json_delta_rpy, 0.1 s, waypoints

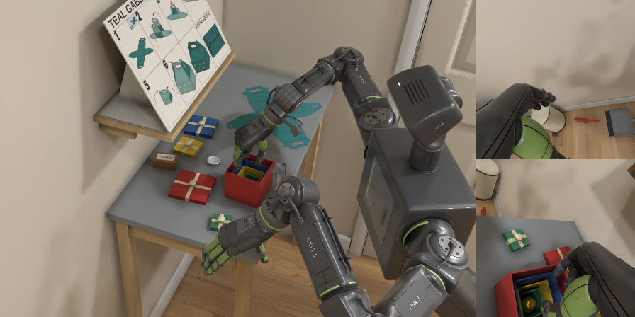R 366 -296 970, 2 -2 -100, 96 28 1, 24, tips 14 20 124, 15 74 125, 6 43 74, -10 40 66, -21 39 59. L 452 168 1115, 0 0 -100, -100 0 0, 96, tips 15 12 123, 21 -106 124, 4 -106 125, -13 -107 122, -28 -104 102. Base. Camera 573 978 2086, -11 -75 -65, -99 10 5

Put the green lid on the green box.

{"right": {"position": {"x": 51.5, "y": 70.9, "z": -2.5}, "rotation": {"roll": -0.3, "pitch": -0.8, "yaw": 10.8}, "thumb": {"thumb_x": 0.1, "thumb_y": -0.3, "thumb_z": 0.0}, "index": {"index_x": -0.1, "index_y": 0.1, "index_z": 0.0}, "middle": {"middle_x": -0.1, "middle_y": 0.0, "middle_z": -0.8}, "ring": {"ring_x": -0.2, "ring_y": 0.3, "ring_z": 0.1}, "little": {"little_x": -0.1, "little_y": 0.2, "little_z": -0.3}}, "left": {"position": {"x": 1.9, "y": 0.3, "z": -0.8}}, "base": {"forward": 0.0, "left": 0.3, "turn_left": 0.0}}
